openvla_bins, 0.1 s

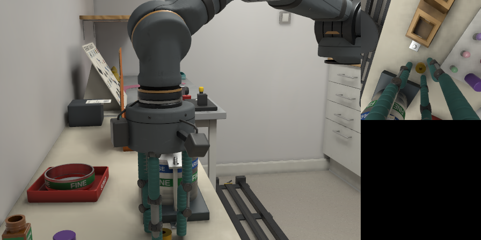R -28 171 601, 1 97 22, -21 22 -95, 46. Camera 325, -1 -97 -23

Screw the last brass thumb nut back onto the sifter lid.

128 128 128 128 128 128 31
